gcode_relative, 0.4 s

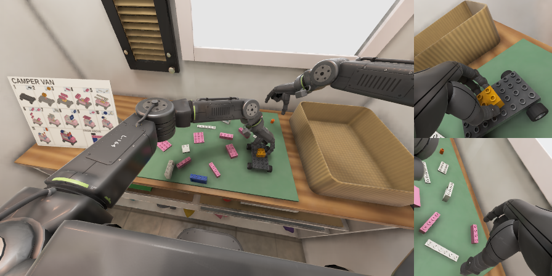R 614 -195 181, 0 0 -100, 77 63 0, 52, tips 13 -5 105, 13 83 105, 5 37 62, -9 34 56, -18 33 50. L 467 -163 62, -21 0 -98, 2 100 -1, 25, tips 18 -20 104, 22 -58 105, 4 -56 104, -9 -36 47, -18 -35 43. Base. Head 8 51. Camera 125 12 539, 62 9 -78, 15 -99 0

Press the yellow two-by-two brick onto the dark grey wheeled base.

T1 G91 G1 X0.5 Y-0.3 Z-0.4 A0.0 B0.0 C0.0 S52.0
T2 G91 G1 X-0.1 Y-0.4 Z-0.7 A0.0 B0.0 C0.0 S9.9
